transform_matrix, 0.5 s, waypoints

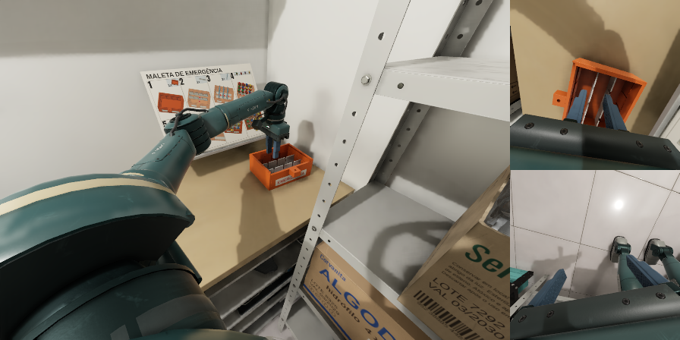R -104 -301 478, -1 0 -100, -31 95 0, 110. L 558 450 966, 1 0 -100, 21 98 0, 31. Base. Head 46 35. Camera 91 62 1315, 57 58 -58, 72 -70 0
right matrix: -0.950 -0.312 -0.007 -0.104 -0.312 0.950 0.000 -0.301 0.006 0.002 -1.000 0.478; gripper: 0.110
left matrix: -0.978 0.208 0.006 0.558 0.208 0.978 0.002 0.450 -0.005 0.003 -1.000 0.966; gripper: 0.031
base: 0.000 0.000 0.000
head: 0.799 0.618

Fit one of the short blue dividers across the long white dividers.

right matrix: -0.950 -0.312 -0.006 -0.104 -0.312 0.950 -0.001 -0.301 0.006 0.001 -1.000 0.478
left matrix: -0.982 -0.187 0.006 0.365 -0.187 0.982 0.002 0.509 -0.006 0.001 -1.000 0.976
head: 0.796 0.618
